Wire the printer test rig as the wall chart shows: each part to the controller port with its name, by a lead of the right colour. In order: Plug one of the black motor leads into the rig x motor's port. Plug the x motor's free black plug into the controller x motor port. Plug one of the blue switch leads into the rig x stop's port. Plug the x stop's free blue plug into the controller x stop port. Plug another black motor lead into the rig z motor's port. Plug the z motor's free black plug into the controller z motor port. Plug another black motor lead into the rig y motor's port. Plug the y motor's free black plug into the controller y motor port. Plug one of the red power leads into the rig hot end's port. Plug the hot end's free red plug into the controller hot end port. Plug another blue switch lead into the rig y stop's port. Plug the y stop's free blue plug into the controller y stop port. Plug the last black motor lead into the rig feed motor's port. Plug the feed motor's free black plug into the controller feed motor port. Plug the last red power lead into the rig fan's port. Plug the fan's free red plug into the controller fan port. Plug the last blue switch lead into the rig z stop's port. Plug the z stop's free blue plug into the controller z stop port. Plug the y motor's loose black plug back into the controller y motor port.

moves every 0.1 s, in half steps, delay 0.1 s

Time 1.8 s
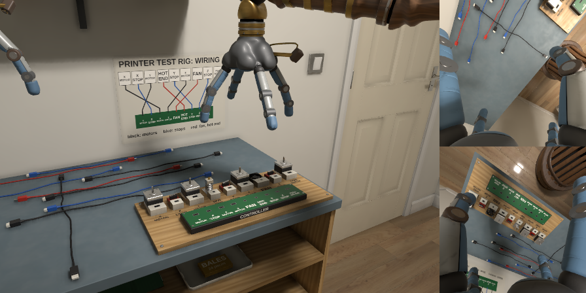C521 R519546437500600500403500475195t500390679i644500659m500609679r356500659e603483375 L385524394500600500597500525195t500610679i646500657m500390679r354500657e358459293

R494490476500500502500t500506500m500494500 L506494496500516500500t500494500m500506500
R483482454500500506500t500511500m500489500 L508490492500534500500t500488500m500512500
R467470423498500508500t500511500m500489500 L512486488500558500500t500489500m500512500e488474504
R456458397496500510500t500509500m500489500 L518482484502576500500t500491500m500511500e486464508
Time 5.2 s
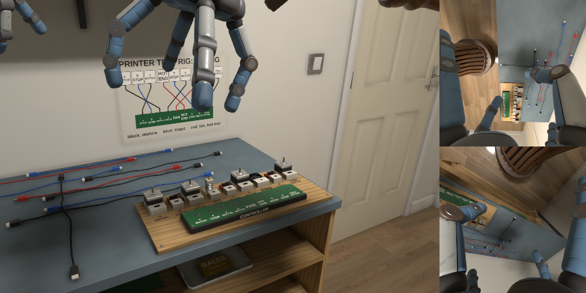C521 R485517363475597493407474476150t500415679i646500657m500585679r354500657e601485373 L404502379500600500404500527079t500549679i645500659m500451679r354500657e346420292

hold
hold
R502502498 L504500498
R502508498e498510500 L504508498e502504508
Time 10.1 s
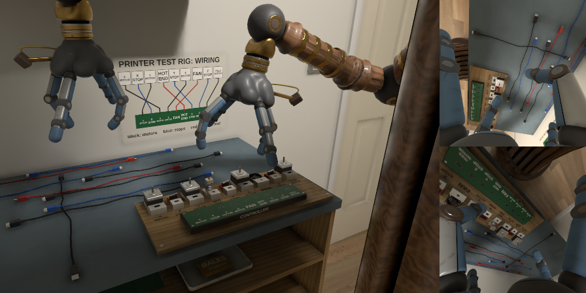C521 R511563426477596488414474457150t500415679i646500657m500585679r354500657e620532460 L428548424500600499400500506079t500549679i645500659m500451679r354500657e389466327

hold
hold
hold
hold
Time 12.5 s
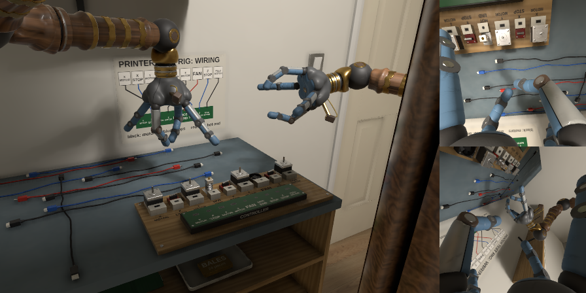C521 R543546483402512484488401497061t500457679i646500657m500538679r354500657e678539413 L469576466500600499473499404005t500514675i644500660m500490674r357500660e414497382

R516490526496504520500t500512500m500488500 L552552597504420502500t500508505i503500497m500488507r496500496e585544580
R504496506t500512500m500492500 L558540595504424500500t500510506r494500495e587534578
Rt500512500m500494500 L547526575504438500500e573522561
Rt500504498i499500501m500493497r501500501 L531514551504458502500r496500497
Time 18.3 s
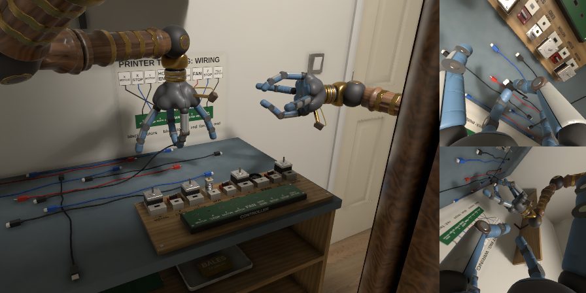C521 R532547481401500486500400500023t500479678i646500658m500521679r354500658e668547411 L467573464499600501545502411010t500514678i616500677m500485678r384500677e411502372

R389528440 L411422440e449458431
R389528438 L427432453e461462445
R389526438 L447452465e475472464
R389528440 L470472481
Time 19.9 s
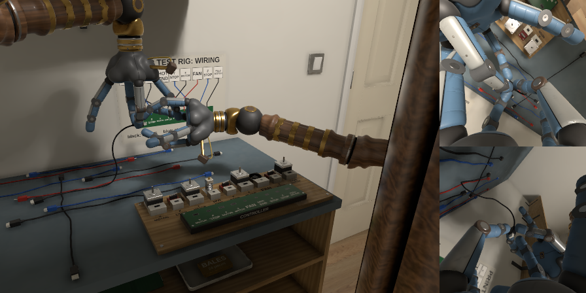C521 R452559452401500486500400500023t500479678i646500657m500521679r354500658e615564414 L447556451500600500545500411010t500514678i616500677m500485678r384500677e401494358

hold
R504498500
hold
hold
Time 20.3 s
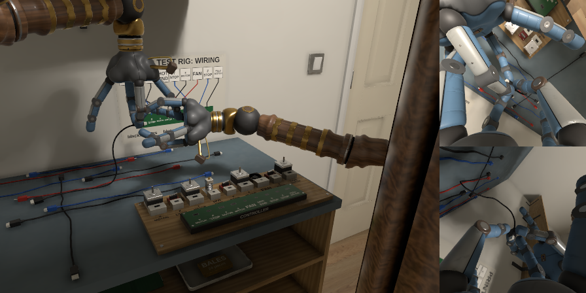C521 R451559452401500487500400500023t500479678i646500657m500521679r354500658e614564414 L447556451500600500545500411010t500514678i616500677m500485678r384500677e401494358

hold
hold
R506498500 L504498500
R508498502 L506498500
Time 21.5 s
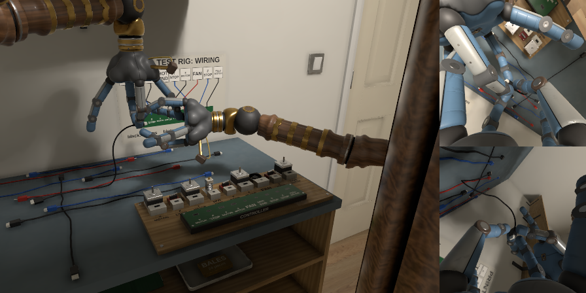C521 R452559453401500487500400500023t500479678i646500657m500521679r354500658e614564414 L447556451500600500545500411010t500514678i616500677m500485678r384500677e401494358

hold
hold
hold
hold
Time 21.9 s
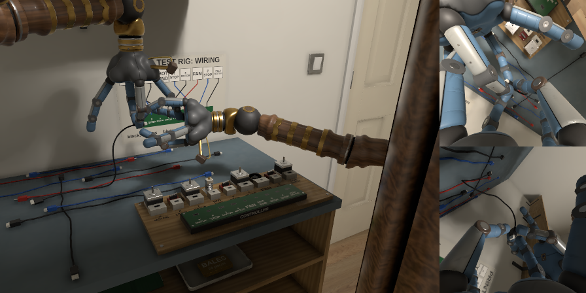C521 R452559453401500487500400500023t500479678i646500657m500521679r354500658e614564414 L447556451500600500545500411010t500514678i616500677m500485678r384500677e401494358

hold
Rt500504501m500495500
hold
Rt500505500m500494500
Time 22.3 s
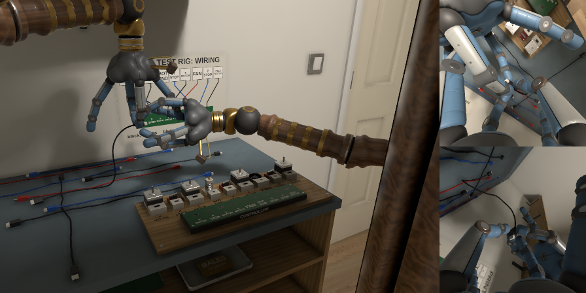C521 R452559453401500487500400500019t500481679i646500657m500520679r354500658e614564414 L447556451500600500545500411010t500514678i616500677m500485678r384500677e401494358

Rt500506500m500494500
Rt500506500m500494500
Rt500505500m500494500
Rt500504497i500500501m500493496
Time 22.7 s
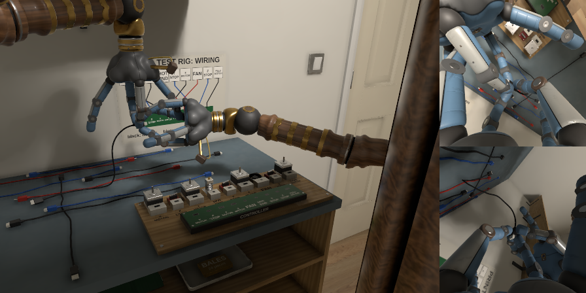C521 R452559453401500487500400500009t500486680i646500657m500515680r354500658e614564414 L447556451500600500545500411010t500514678i616500677m500484678r384500677e401494358

Rt500513491i496500504m500479486r504500504
Rt500522484i492500506m500468475r507500506
Rt500524483i492500506m500465473r508500506
Ri492500506r508500506
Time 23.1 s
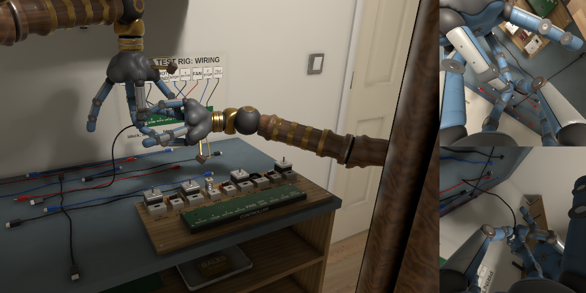C521 R452559453401500487500400500006t500488678i642500661m500513679r357500660e614564414 L447556451500600500545500411010t500514678i616500677m500485678r384500677e401494358

Ri492500506r508500506
Rt500523485i492500505r508500505
Ri492500505r508500505
Ri492500505r508500505
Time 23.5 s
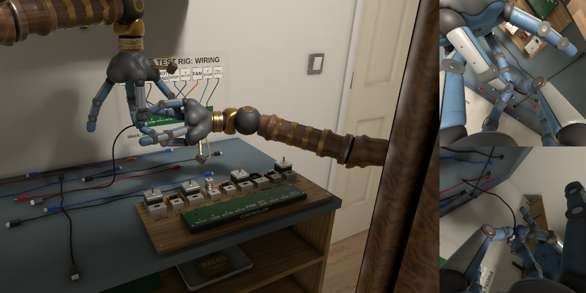C521 R452559453401500487500400500005t500488678i632500668m500513679r367500668e614564414 L447556451500600500545500411010t500514678i616500677m500485678r384500677e401494358

Ri492500505r508500505 Lt500492496m500512493
Ri491500505r509500505 L502498498504500494500t500496498m500506497
Ri491500504r509500504 L500498498508500484500t500501500m499500500
L496500496515500470500m500499500
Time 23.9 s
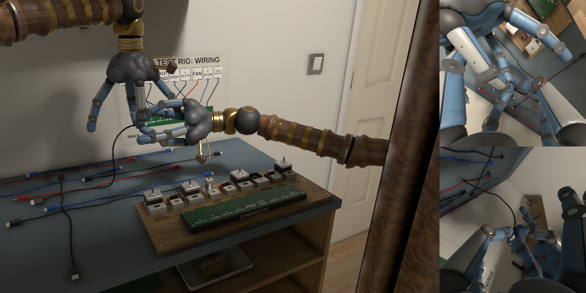C521 R452559453401500487500400500005t500488678i621500675m500513679r379500674e614564414 L447556451503600502545500411010t500514678i616500677m500484678r384500677e401496354

Ri496500502r504500502 L494502494523500454500t500502500m500498500
L492504492529500443500m500498500e522590394
L492506492533500437500t500503500m500497500e540600399
L492508494535500433500e558608415
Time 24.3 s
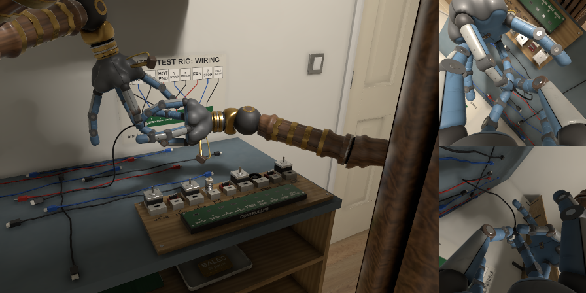C521 R452559453401500487500400500005t500488678i616500677m500513679r384500677e614564414 L447556451539590519545500411015t500517678i616500677m500482678r384500677e406514333

L494510496533500433500t500503500i514500493r486500493e571606439
L496512498533498433500t500502500i517500491r483500491e579600465
L498514498533498435500t500502500i517500490m500499500r479500488e580590485
L500514498533500437500i516500489r483500488e576578505
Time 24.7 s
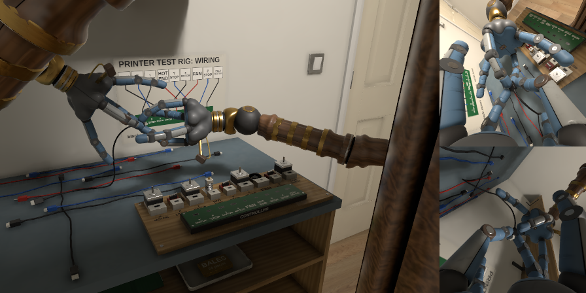C521 R452559453401500487500400500005t500488678i616500677m500513679r384500677e614564414 L446557450573558536545500411020t500520678i626500672m500480678r374500672e418531324

R504498498 L502512498531500439500i514500490r488500490e568562521
L502512498525500450500i510500492m500499501
L504508498517500466500r497500497
L504502498508500482500i502500498r497500498
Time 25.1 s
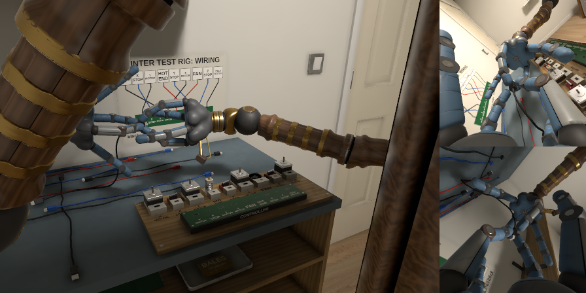C521 R452559453401500487500400500005t500488678i616500677m500513679r384500677e614564414 L446559450589509545545501411022t500521678i643500660m500479679r361500663e434547327

Lt500500501i505500496
Lr495500496
L504500500500500500500i503500497r495500495
L504500500
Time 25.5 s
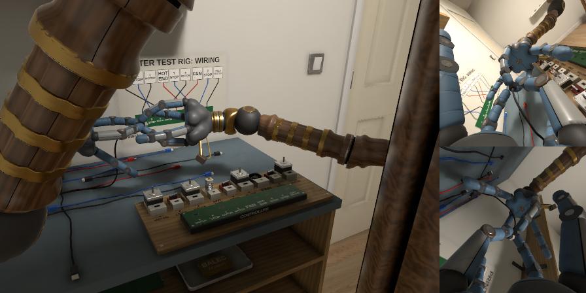C521 R452559453401500487500400500005t500488678i616500677m500513679r384500677e614564414 L446559450589503545545500411023t500521679i646500657m500478679r357500660e435547328

Lr497500497
Lr495500496
Lt500496500m500504500r496500496
Lt500494500m500506500
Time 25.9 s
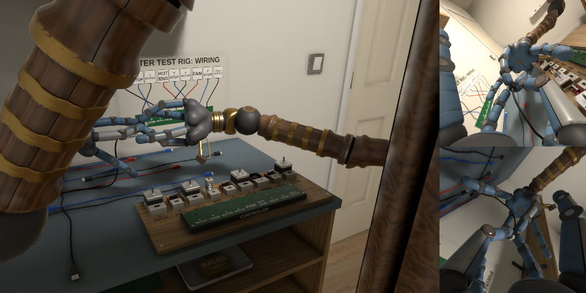C521 R452559453401500487500400500005t500488678i616500677m500513679r384500677e614564414 L446559451589503545545500411023t500521679i646500657m500478679r357500661e435547328

Lt500494500
Lt500494499m500506499r499500499
Lt500499499m500506499
Lt500491495i498500501m500512493r501500501
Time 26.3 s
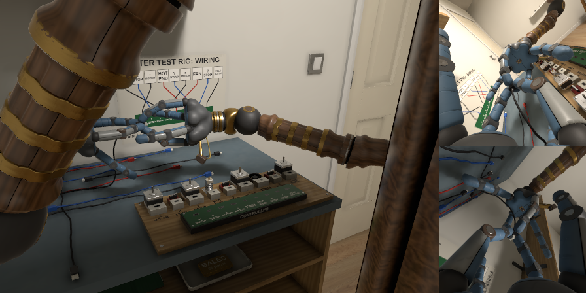C521 R452559453401500487500400500005t500488678i616500677m500513679r384500677e614564414 L446559450589503545545500411012t500515680i646500657m500484680r354500658e435547328

Lt500478487i493500506m500530480r505500505
Lt500467477i492500506m500543464r508500506
Lt500465474i492500506m500545460r508500506
Li492500506r508500506
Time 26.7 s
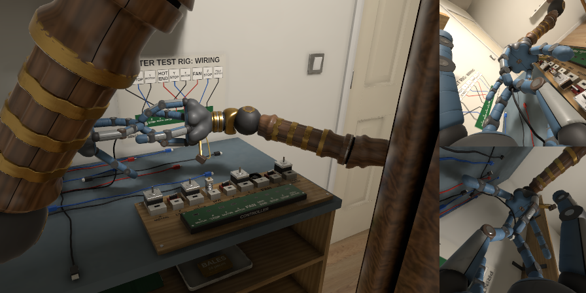C521 R452559453401500487500400500005t500488678i616500677m500513679r384500677e614564414 L446559450589503545545500411008t500513679i639500663m500486679r360500663e435547328

Lt500467475i492500505m500545461r508500506
Li492500505r508500505
Li492500505r508500505
Rt500520487m500469478 Li493500504r508500505
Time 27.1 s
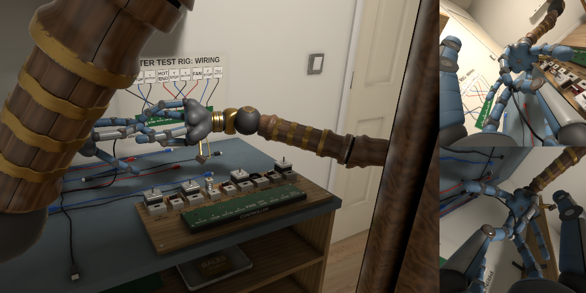C521 R452559453401500487500400500005t500488678i616500677m500513679r384500677e614564414 L446559450589503545545500411008t500513679i631500668m500486679r368500669e435547328

Rt500508495m500486492 Li493500504r508500505
Rt500499500m500501500 Li493500504r509500505
Rt500499500
Rt500499500m500502500 Li494500503r505500502
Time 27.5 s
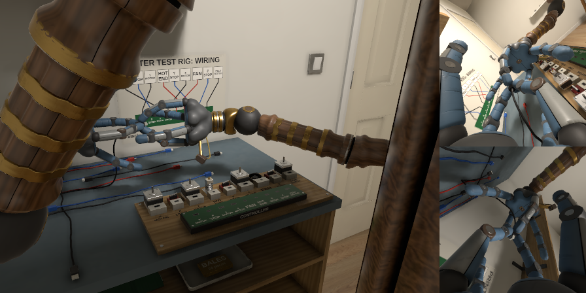C521 R452559453401500487500400500007t500487679i616500677m500514679r384500677e614564414 L446559450589503545545500411008t500513679i623500673m500486679r378500674e435547328

Rt500498499m500501499 Li494500503r504500502
Rt500496499i502500499m500504499r498500499
Rt500493500i515500492m500507499r485500492
Ri520500489m500506500r480500489
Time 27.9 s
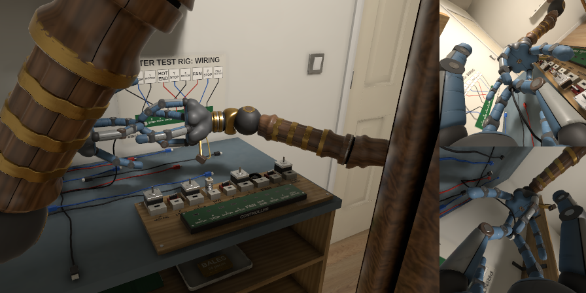C521 R452559453401500487500400500014t500483678i617500677m500517678r383500676e614564414 L446559450589503545545500411008t500513679i616500677m500486679r384500677e435547328

Ri522500486r480500488
Ri516500489r484500489
R510498500i511500491r490500492
R518498500r494500494
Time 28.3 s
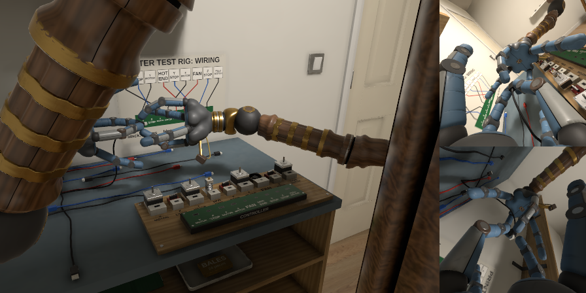C521 R452559453401500487500400500024t500478679i641500662m500522679r359500662e615564413 L446559450589503545545500411008t500513679i615500677m500486679r384500677e435547328

R536498503i503500497r496500496e526498500
R554498503r495500496e554490517
R574496509i501500499r495500496e579478535 L506498496502504506500
R592498512r496500496e603464550 L508498490504512514500
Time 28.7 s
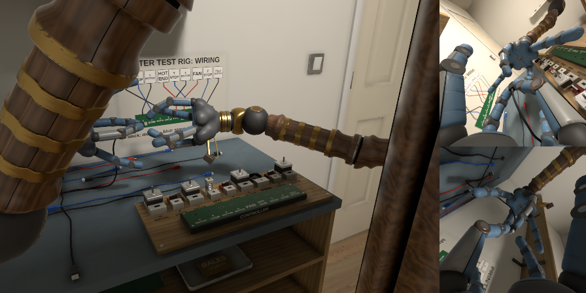C521 R459559454401500487500400500024t500478679i645500658m500522679r358500661e621563413 L446559450589503545545500411008t500513679i615500677m500486679r384500677e435547328

R604496514r499500499e609456548 L512500484508520526500
R608482518r498500498e598462522 L518502476515532544500
R606464524e584468504 L523502468519544556500
R597446530r497500497e572466505 L525502462519548562500
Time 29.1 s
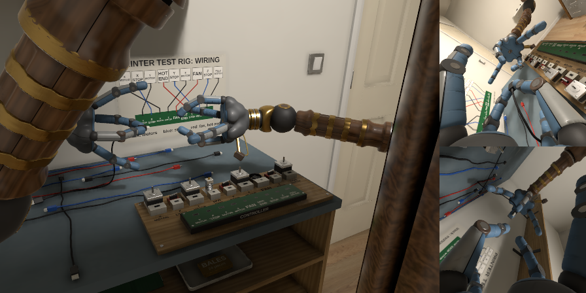C521 R483556458401500488500400500024t500478679i646500658m500522679r356500659e650553421 L449560446593524528524518405007t500513679i615500677m500486679r384500677e425539331

R581438531e560466511 L525504460521550564500
R560448525e540474511 L527504460521550566500
R540466515r497500497 L529504463519548564500
R520482506 L529504461519548564500
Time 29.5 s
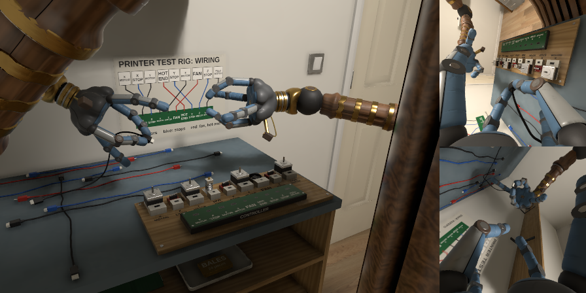C521 R498546464401501487499400500024t500478679i646500658m500522679r356500660e659547423 L453563438580560505481533407007t500513679i615500677m500486679r384500677e418531332

L531504459521550564500e460448507
L531506459521550564500
R500498498 L531508459519548562500
L531512461519546558500
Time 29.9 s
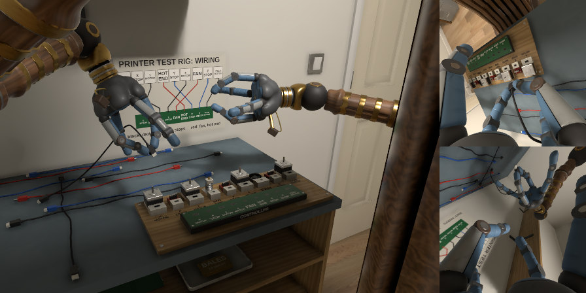C521 R500544465401500487500400500024t500478679i646500658m500522679r357500660e661547422 L459566427534594495430522432007t500513679i615500677m500486679r384500677e408518332

L527526466515538550500
L516550476509526534500
L510570486506514518500
L504576492
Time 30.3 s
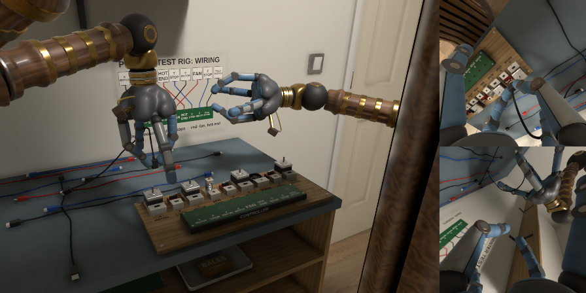C521 R500544465401500487500400500024t500478679i646500658m500522679r357500660e661547422 L462573422503600500412502453007t500513678i615500677m500486679r384500677e406515334

L500568496
L500546498500500500500
L502526498
L502512498
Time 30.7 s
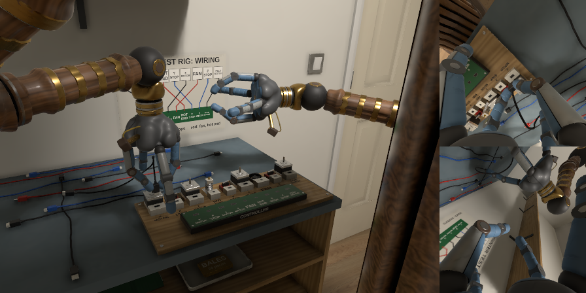C521 R500544465401500487500400500024t500478679i646500658m500522679r357500660e661547422 L462588421500600500411500455007t500513678i615500677m500486679r384500677e409519332

L502502498
R502498498
hold
hold
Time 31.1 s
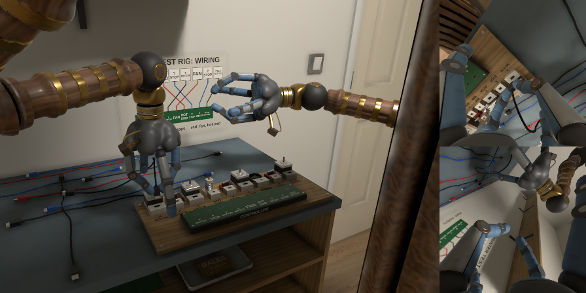C521 R500544465401500487500400500024t500478679i646500658m500522679r357500660e661547422 L463589421500600500411500455007t500513678i615500677m500486679r384500677e409520332

hold
hold
R500498498 L500500498
hold
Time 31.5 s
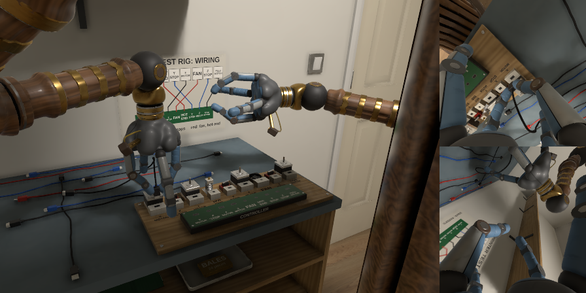C521 R500544465401500487500400500024t500478679i646500658m500522679r357500660e661547422 L463589421500600500411500455007t500513678i615500677m500486679r384500677e409520332

L500498498
hold
hold
L500510498502500500500
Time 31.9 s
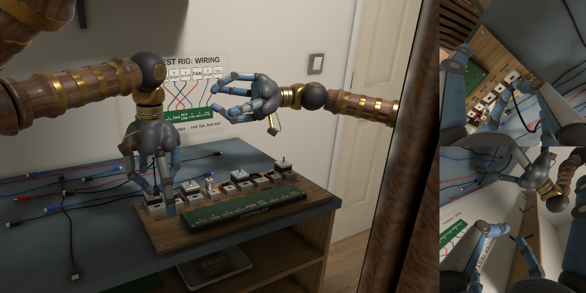C521 R500544465401500487500400500024t500478679i646500658m500522679r357500660e661547423 L462589421500600500411500455007t500513678i615500677m500486679r384500677e409520331

L500522498
L502522496
L502518496
L502514498
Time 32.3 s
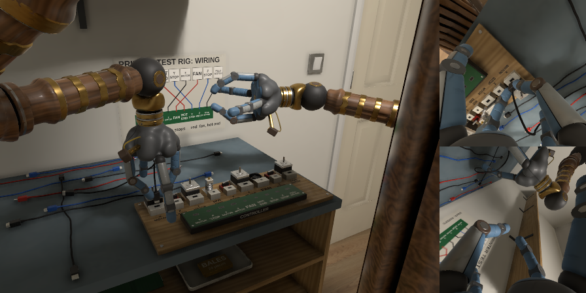C521 R500544465401500487500400500024t500478679i646500658m500522679r357500660e661547423 L462593421500600501411500455007t500513678i615500677m500486679r384500677e410521330

L502510500
L500508500
R500500498 L500510498
hold
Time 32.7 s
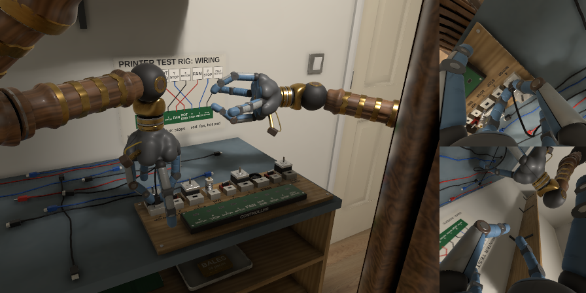C521 R500544465401500487500400500024t500478679i646500658m500522679r357500660e660547422 L462595421500600501411500455007t500513678i615500677m500486679r384500677e410522330

L502506498500500502500
hold
hold
L500510498
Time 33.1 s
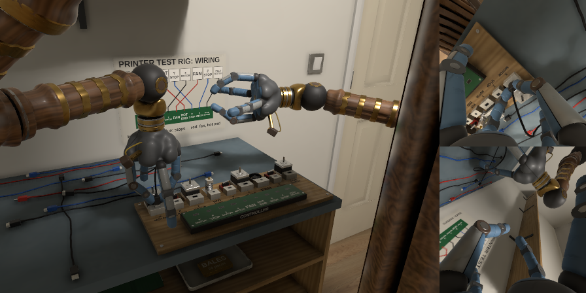C521 R500544465401500487500400500024t500478679i646500658m500522679r357500660e660547423 L462596421499600501411500455007t500513678i615500677m500486678r384500677e410522330

L500514498
L502514498
L502514498
L500512498
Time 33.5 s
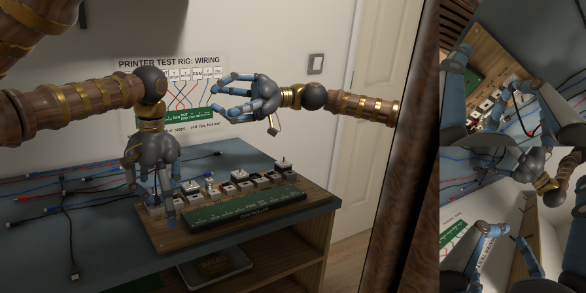C521 R500544465401500487500400500024t500478679i646500658m500522679r357500660e660547423 L462597421499600501411500455007t500513678i615500677m500486678r384500677e411522330

hold
hold
Lt500486489i494500501m500525482r504500501
Lt500512499i493500502m500492501
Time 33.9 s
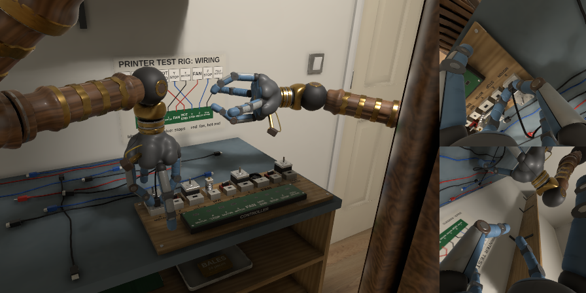C521 R500544465401500487500400500024t500478679i646500658m500522679r357500660e660547423 L462597421499600501411500455008t500513678i614500677m500486678r385500678e411522330

Li493500502r504500501
Lt500512498i492500502m500492500r505500501
Lt500510500i493500501m500491500r505500501
Lt500504501i494500501m500491500r505500501
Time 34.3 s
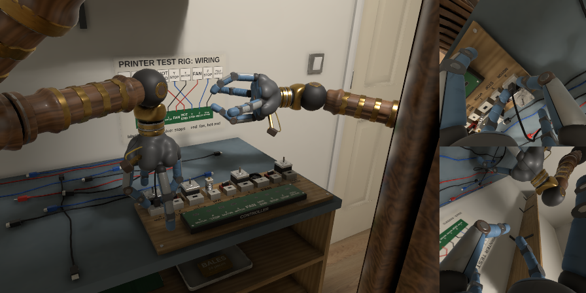C521 R500544465401500487500400500024t500478679i646500658m500522679r357500660e660547423 L462598421499600501411500455026t500526676i605500680m500480678r391500679e411522330

Lt500498502i494500500m500494501r505500500
Lt500495502i494500500m500499501r505500500
Li494500500m500502501r505500500
Li494500500r507500500
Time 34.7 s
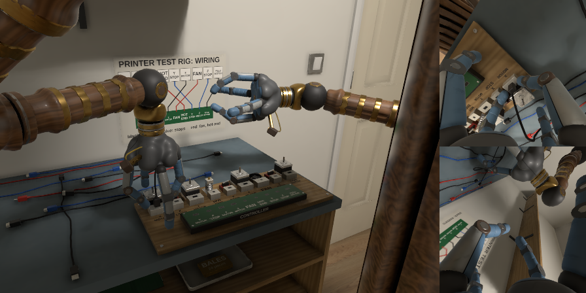C521 R500544465401500487500400500024t500478679i646500658m500522679r357500660e660547423 L462598421499600501411500455031t500525678i596500680m500474679r398500680e411522330

Li494500500r507500500
Li494500499r507500500
L502496498t500501500i494500499r507500500
L502482498i494500499r507500500
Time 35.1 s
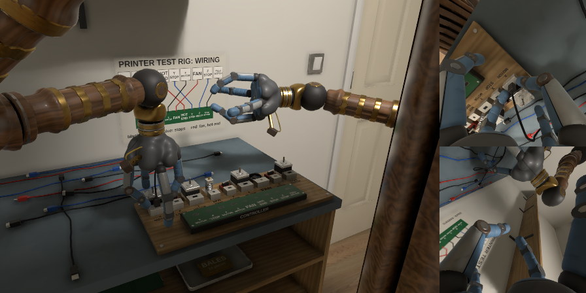C521 R500544465401500487500400500024t500478679i646500658m500522679r357500660e660547423 L462598421499600501411500455029t500524679i589500680m500475679r406500680e411522330

L500464498r507500499
L500448498r506500499
L500436500
L502436500498500498500r501500500
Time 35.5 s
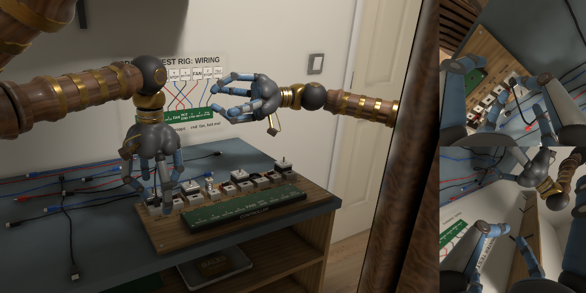C521 R500544465401500487500400500024t500478679i646500658m500522679r357500660e660547422 L462587421499600502411500455030t500525679i585500679m500475679r415500679e408519331

L502440500e486474520
L498438502
R502498498 L492430506498500500500
L468416511
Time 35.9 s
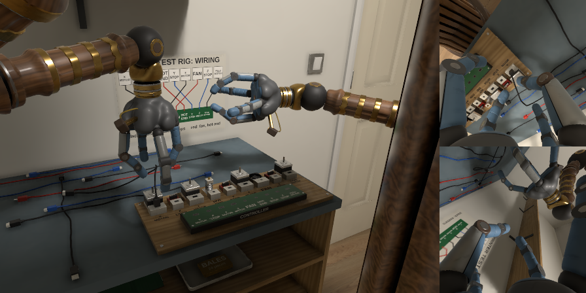C521 R500544465401500487500400500024t500478679i646500658m500522679r357500660e660547422 L462575421500600501411500455030t500525679i585500679m500475679r415500679e406515333

L438406519
L402420524
L380440526e470440481
L394458518e468424485
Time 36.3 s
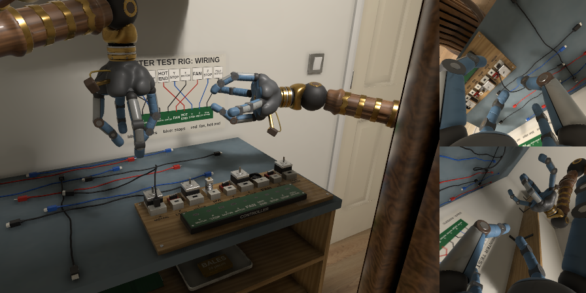C521 R500544465401500487500400500024t500478679i646500658m500522679r357500660e661547422 L442556427500600500411500455030t500525678i585500679m500475679r415500679e399501333

L426472513e474432492
L462484505e488464498
hold
L502498500
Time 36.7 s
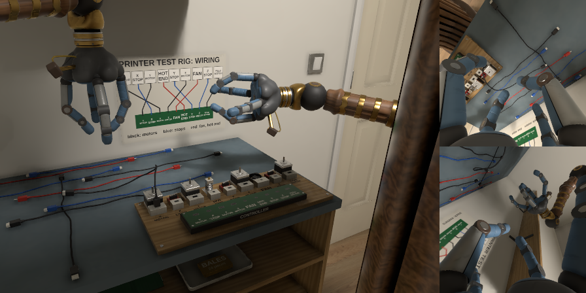C521 R500544465401500487500400500024t500478679i646500658m500522679r357500660e660547422 L431552429500600500411500455030t500525679i585500679m500475679r415500679e395491331

hold
hold
L502498498
L500498498500502500500t500498500i529500497m500502500r471500496
L482502500500514500500t500496500i561500479m500505500r439500478
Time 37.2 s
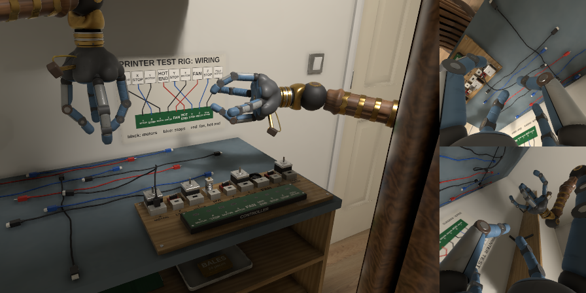C521 R500544465401500487500400500024t500478679i646500658m500522679r357500660e660547422 L431552429500600500411500455030t500525679i585500679m500475679r414500679e395492331

L462506503500530500500
L442510505500548500500m500501500r467500482
L428514505500564500500t500492496i507500495m500512494r493500495
L424522507502570500500t500499500i502500498m500502499r498500498
